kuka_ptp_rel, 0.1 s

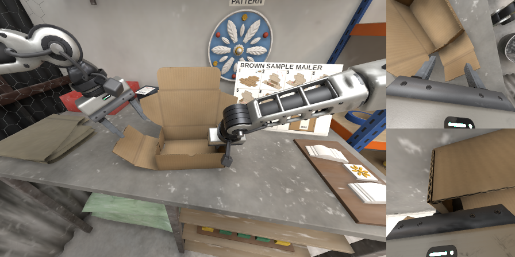R joints 113 29 -123 113 -111 59 -91, 479 -100 23, 47 2 -88, -5 100 -1, 9. L joints 123 55 -109 112 -70 72 -82, 432 180 156, 20 -27 -94, -66 67 -33, 70. Torso joints 307. Base. Head 0 37. Camera 125 0 374, 80 0 -60, 0 -100 0

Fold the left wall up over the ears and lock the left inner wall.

R: PTP_REL {A1 -0.21, A2 -0.04, A3 -0.10, A4 -0.08, A5 -0.25, A6 -0.11, A7 0.12}
R: GRIP(7.0)
L: PTP_REL {A1 -1.71, A2 4.60, A3 0.76, A4 -0.44, A5 1.32, A6 -1.33, A7 -10.67}
SET_torso({t1 1.5})
